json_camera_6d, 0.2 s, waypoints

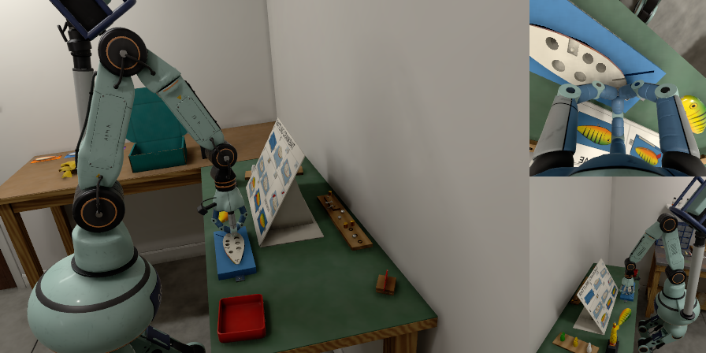R -95 167 1138, 9 91 40, -22 -37 90, 3, tips 0 -9 133, 9 5 132, -8 5 133. Base. Camera 625, -10 -91 -40
{"arm": {"position": [-0.095, 0.167, 1.138], "rotation": [-0.971, 0.172, -0.166, -0.220, -0.369, 0.903], "gripper": 0.003, "thumb": [0.000, -0.009, 0.133], "index": [0.009, 0.005, 0.132], "middle": [-0.008, 0.005, 0.133]}, "base": [0.000, 0.000, 0.000]}

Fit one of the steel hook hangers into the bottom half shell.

{"arm": {"position": [-0.095, 0.170, 1.139], "rotation": [-0.971, 0.172, -0.166, -0.220, -0.368, 0.903], "gripper": 0.000, "thumb": [0.000, -0.006, 0.130], "index": [0.005, 0.002, 0.129], "middle": [-0.003, 0.002, 0.129]}, "base": [0.000, 0.000, 0.000]}
